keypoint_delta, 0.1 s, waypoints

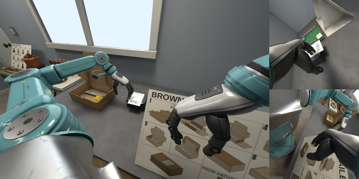R 127 212 93, 12 96 -26, -78 26 58, 40, tips 15 20 125, 21 74 126, 4 75 125. L -71 337 430, -1 100 0, -99 -1 14, 63, tips 15 -7 124, 21 -86 125, 4 -86 125. Base. Head 51 35. Camera 1249, 0 58 81, 100 0 0

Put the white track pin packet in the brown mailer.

R500499500503500497496502502t500500500i500501500m500501500 L639510450497501499507499501t500500500i500500500m500500500 B500500500 E499500
